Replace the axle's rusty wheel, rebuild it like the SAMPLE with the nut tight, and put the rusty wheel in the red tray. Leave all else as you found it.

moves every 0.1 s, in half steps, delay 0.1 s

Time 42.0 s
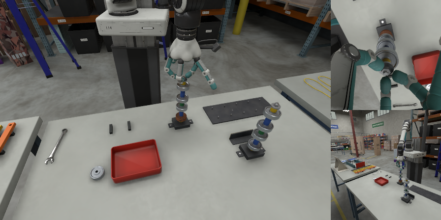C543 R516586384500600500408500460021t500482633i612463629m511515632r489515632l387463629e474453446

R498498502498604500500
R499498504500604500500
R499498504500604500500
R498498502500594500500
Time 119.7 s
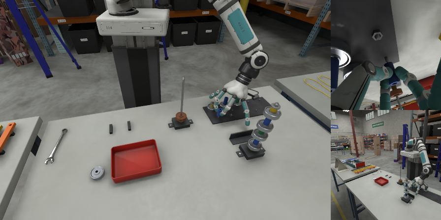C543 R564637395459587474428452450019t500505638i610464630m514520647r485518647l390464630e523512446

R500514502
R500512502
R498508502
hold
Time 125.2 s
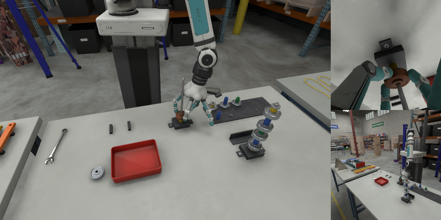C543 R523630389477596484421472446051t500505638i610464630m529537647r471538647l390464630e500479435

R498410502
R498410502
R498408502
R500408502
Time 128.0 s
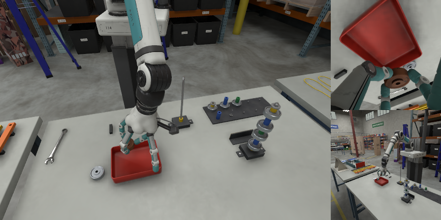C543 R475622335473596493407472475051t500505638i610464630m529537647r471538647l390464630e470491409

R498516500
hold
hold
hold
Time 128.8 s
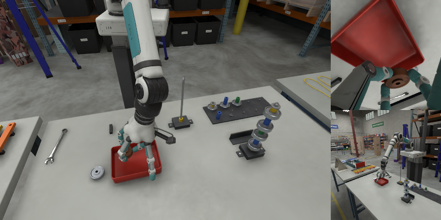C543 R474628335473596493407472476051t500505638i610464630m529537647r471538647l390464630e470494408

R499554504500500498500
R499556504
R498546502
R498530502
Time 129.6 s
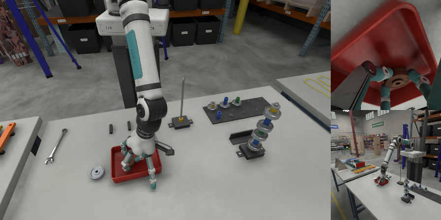C543 R474642335473596493407473476051t500505638i610464630m529537647r471538647l390464630e471505404

R500498502
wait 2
Rt500498501m505506500r495507500
Rm505507501r495507501
Rm505507501r495507501
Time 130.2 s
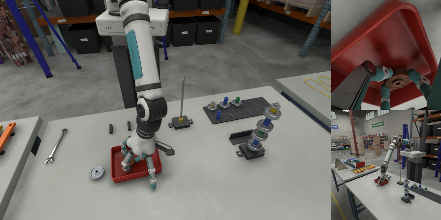C543 R474642335473596493407473476056t500504638i610464630m532540647r468542647l390464630e471505404

Rm504507500r496506500
Rm501504499r499503499
Rm500502499r500501499
hold
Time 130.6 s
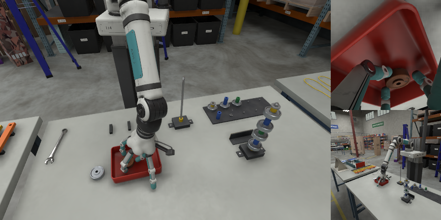C543 R474642335473596493407473476063t500503639i610464630m534546647r466546647l390464630e471505404

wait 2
R502484502
R504466503
R504446503
R501438504500498500500
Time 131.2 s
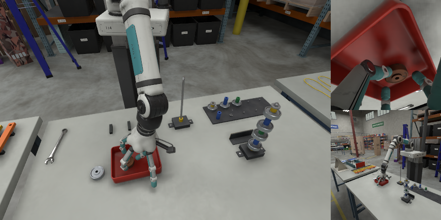C543 R475636335473596493407473476063t500503639i610464630m534546647r466546647l390464630e471500406

R494454501500488500500
R486476500500478500500
R478490498500466500500
R470492495500456500500
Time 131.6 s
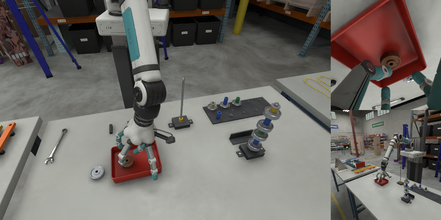C543 R472630335475596489412472461063t500503639i610464630m534546647r466546647l390464630e469493408

R462492494500444500500
R456492495500434500500
R456494495500430500500
R455492493500430500500
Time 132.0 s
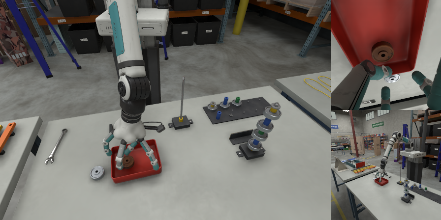C543 R464628333483596479439473425063t500503639i610464630m534546647r466546647l390464630e462488408

R459492493500436500500
R464494494500446500500
R468494495500450500500
R472494496498454500500
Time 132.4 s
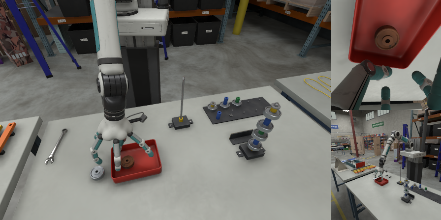C543 R457627331493596474477473407063t500503639i610464630m534546647r466546647l390464630e454485409

R472494496498458500500
R472496497500458500500
R472496497500458500500
R472494496500458500500
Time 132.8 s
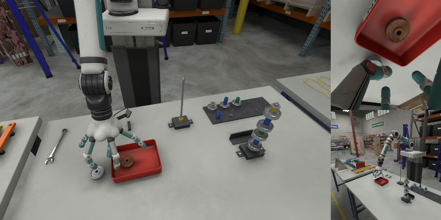C543 R451627330502596472507472404063t500503639i610464630m534546647r466546647l390464630e448485408

R472494496500456500500
R472494496500454500500
R470494495500450500500
R466494495500444500500
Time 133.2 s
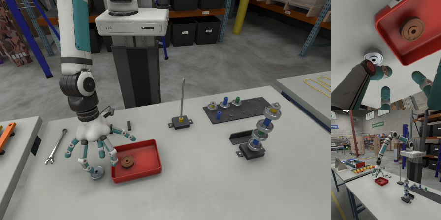C543 R446626329511596475539472412063t500503639i610464630m534546647r466546647l390464630e442486408

R461494492500440500500
R457494491500432500500
R455492491500428500500
R457492491500432500500
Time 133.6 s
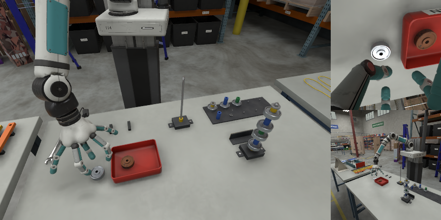C543 R437625326522596483576472441063t500503639i610464630m534546647r466546647l390464630e434490406

R462494494500440500500
R470496495500452500500
R478494496498464500500
R484496499500476500500
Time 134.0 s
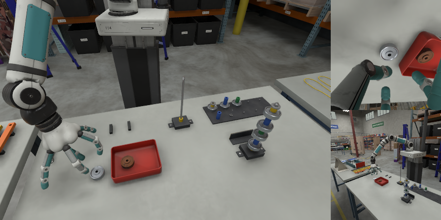C543 R431624325527596493592472474063t500503639i610464630m534546647r466546647l390464630e429496405

R490496498500486500500
hold
hold
hold
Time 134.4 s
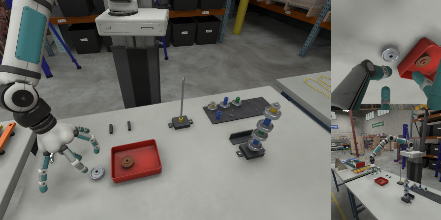C543 R429624325527596494594472480063t500503639i610464630m534546647r466546647l390464630e428498405

R500498502
hold
R502498502
hold
R500498502
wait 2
R500512502
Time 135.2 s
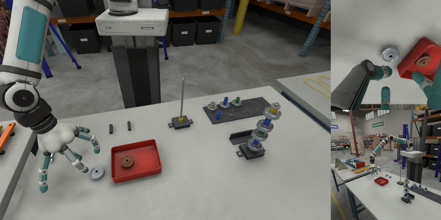C543 R430624325527596494594472479063t500503639i610464630m534546647r466546647l390464630e429497405

R500526502500498500500
R500548502
R500564502
R502564502498500498500
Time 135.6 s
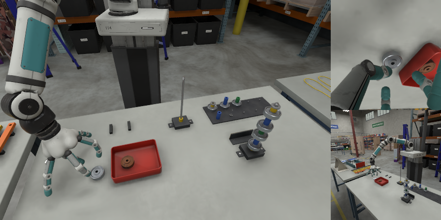C543 R430634325527596495594472480063t500503639i610464630m534546647r466546647l390464630e428505402

R504554501
R504538501
R504524501
R502510500
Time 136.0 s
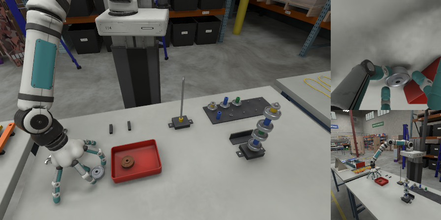C543 R431643325528596495594471481063t500503639i610464630m534546647r466546647l390464630e428513401

hold
Rl498499498
hold
Rt500502499m495494500r505493499
hold
Rr505494500
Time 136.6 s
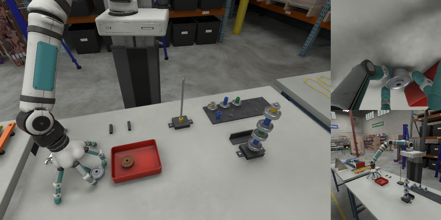C543 R431644324528596494594471481059t500504638i610464630m532544647r468544647l390464630e428513401

Rm496495500r504495500l498499499
Rm495495499r504496500
Rm495495499r505496500l498499499
Rt500499501m494495499r506496500
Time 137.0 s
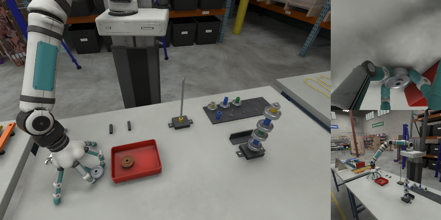C543 R431644324528596494594471481052t500505638i610464630m530539647r471539647l388463629e428513401

Rt500497502m493495499r507496499
Rt500496504m492496499r508496499l499500499
Rm491497499r509496499
hold
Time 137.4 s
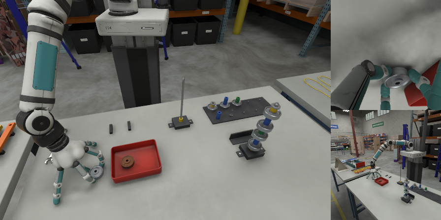C543 R431644324528596494594471481048t500502641i610464630m529537647r471537647l387463628e428513401

Rt500503496m496499500r503499499
Rt500505495m494498500r505498499
R500498502m492498500r506498499l501500500
R500486502t500503496m491497499r509497498
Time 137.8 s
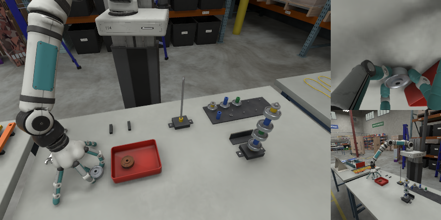C543 R431644324528596494594471481050t500504638i610464630m529538647r471538647l387463628e428513401

R500470502500504502500m490497498r510497498l501500501
R502456502500512502500t500503497m490497498
R507448507500520500500
R527446521500530498500
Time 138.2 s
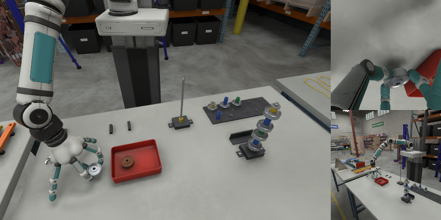C543 R431636325527596492592472473051t500505636i610464630m529538647r471538647l387463629e429505402

R547448536500538500500
R563448549500544500500
R572446554500548500500
R576444555500550500500
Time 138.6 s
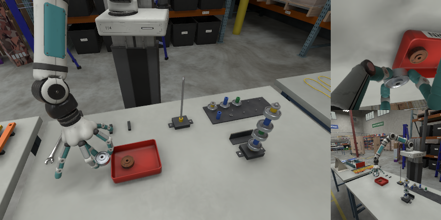C543 R444625334523596483578472444051t500505636i610464630m529538647r471538647l387463629e437485409

R576444555500550498500
R576444557502550498500
R574446555502548500500
R565454547500542500500
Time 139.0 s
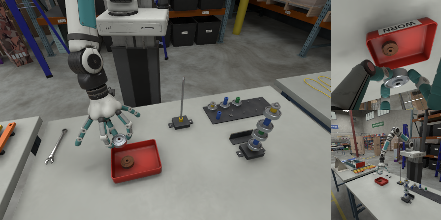C543 R461613345515596476552472419051t500505636i610464630m529538647r471538647l387463629e449469419

R554462539500536498500
R547464536500534498500
R545464536500532498500
R545466534500530500500
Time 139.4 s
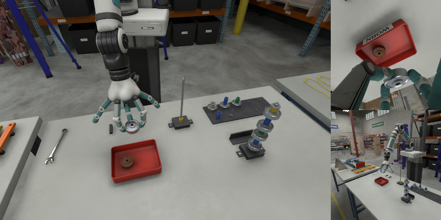C543 R472605353509596473529471409051t500505636i610464630m529538647r471538647l387463629e456461428

R546466532500530500500
R545466534500532498500
R545464536500532498500
R547464536500532500500
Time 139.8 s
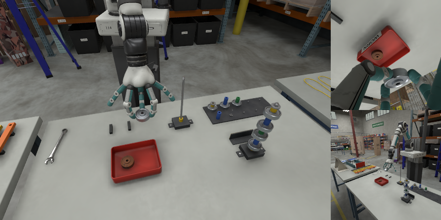C543 R482598360502596471508471405051t500505636i610464630m529538647r471538647l387463629e462456436

R552462539502536500500
R563454547502544498500
R571448552500548498500
R574446555500550500500
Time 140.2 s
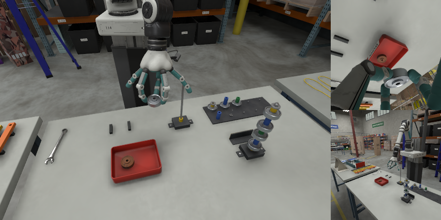C543 R496588370493596473478472407051t500505636i610464630m529538647r471538647l387463629e468451446

R577446553500552500500
R577446553500552500500
R573446552500550498500
R569450552500548498500
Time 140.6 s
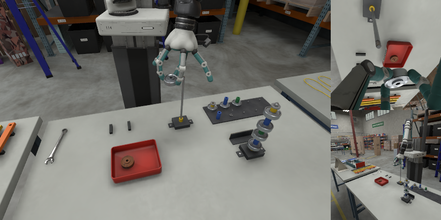C543 R512577382483596477445471422051t500505636i610464630m529538647r471538647l387463629e473449454

R561462546500546500500
R544486531500540500500
R525508518502530500500
R509518509502520498500
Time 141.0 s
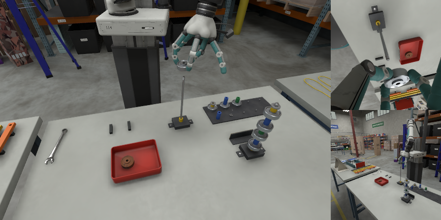C543 R523573389477596483424471442051t500505636i610464630m529538647r471538647l387463629e478451455

R502516502500512498500
hold
hold
hold
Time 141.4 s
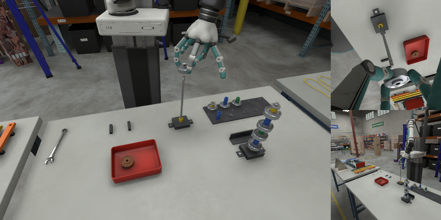C543 R523576389477596484421472446051t500505636i610464630m529538647r471538647l387463629e480452454

hold
hold
R495498503
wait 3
R500504502495500503500
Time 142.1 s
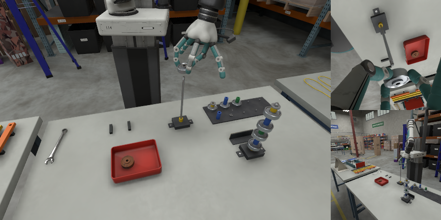C543 R523576389477596484421472446051t500505636i610464630m529538647r471538647l387463629e480452454

R500512502493500507500
R500522502492500511500
R500528502490500513500
R500524502492502509500
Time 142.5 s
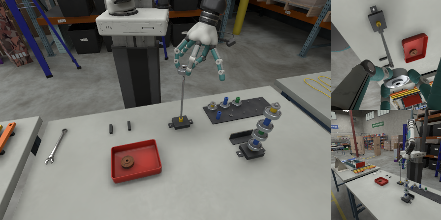C543 R523579389471593480423464447051t500505636i610464630m529538647r471538647l387463629e484454453

R497518504495502503500
R495516503498500502500
R497516504
R500514502
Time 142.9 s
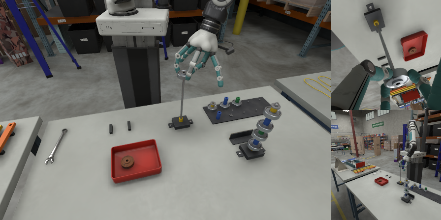C543 R523584389467592477424460449051t500505636i610464630m529538647r471538647l387463629e487456451

R498510502
R498506502
hold
hold
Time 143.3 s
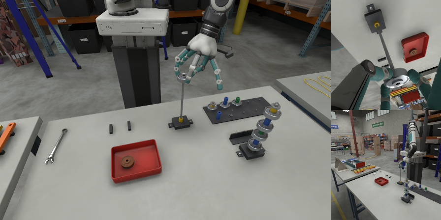C543 R523587389467592477424460449051t500505636i610464630m529538647r471538647l387463629e488457451

hold
R498510502
R498528502
R498554502
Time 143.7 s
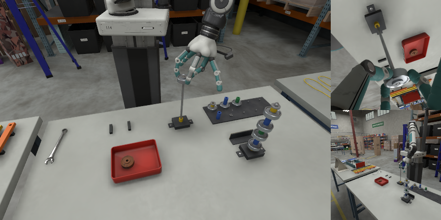C543 R523590389467592477424460449051t500505636i610464630m529538647r471538647l387463629e489459450

R498572502
R498580502
R498582502
R498584502
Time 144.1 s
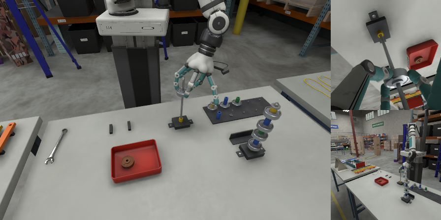C543 R523607389467592477424460449051t500505636i610464630m529538647r471538647l387463629e496468443

R499584504
R500584502
R498580502
R498568502
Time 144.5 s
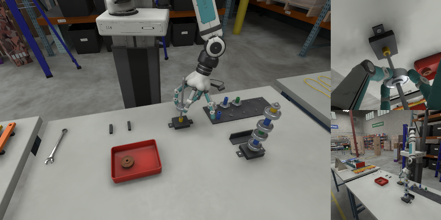C543 R523626389467592477424460449051t500505636i610464630m529538647r471538647l387463629e503481437

R497554504
R497536504
R498520502
R500506502
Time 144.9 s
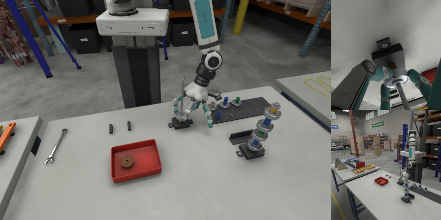C543 R523635389467592477424460449051t500505636i610464630m529538647r471538647l387463629e506488435

R500500502
hold
hold
Rt500498503m505507501r495507501l500500499
Rt500499502
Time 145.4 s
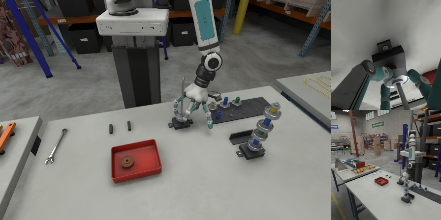C543 R523636389468592477424460449051t500505636i610464630m529538647r471538647l387463629e506488435

Rt500499502m505507501r495507501l500501500
Rt500498502m505506500r495506500
Rt500499501m504505499r496505499l499500500
hold
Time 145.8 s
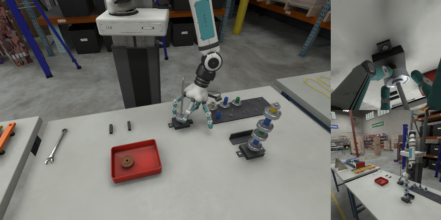C543 R523636389467592477424460449063t500503639i610464630m534546648r465546648l388464629e506488435

R498498502m501502499r499502499
Rl500500499
Rr500501500
Rl500500499
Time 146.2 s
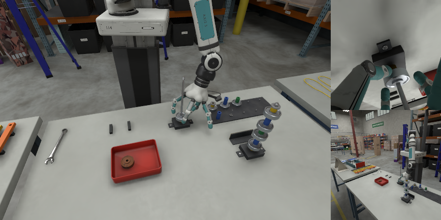C543 R523636389467592477424460449067t500503640i610464630m536549647r464548647l388464629e506488435

Rr500501500l500499500
Rl499499499
R500496502
R501484504
R507470507
R523460520
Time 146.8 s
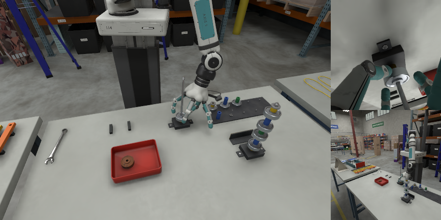C543 R523633389468592477424460449067t500503640i610464630m536549647r464549647l389463629e506485436

R544458529
R566468531500500502500
R582482521497500504500
R593496513497500506500
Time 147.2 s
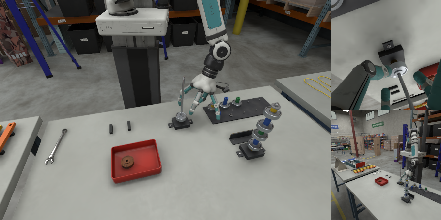C543 R535626395467591476424459449067t500503640i610464630m536549647r464549647l389464629e510485443

R598502506497500508500
R599504504495500507500
R593506503495500507500
R568516503
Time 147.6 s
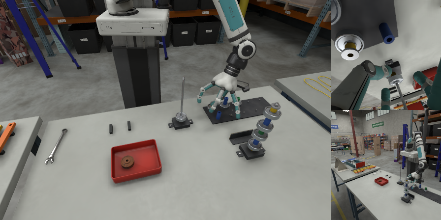C543 R556627396461588474427453450067t500503640i610464630m536549647r464549647l389464629e520499446

R542528503498500502500
R516540499
R500548498
R494542497
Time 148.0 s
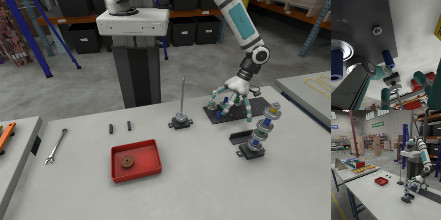C543 R565634396459587473428451451067t500503640i610464630m536549647r464549647l389464629e524511447

R494528497
R494512499
R496502501
hold
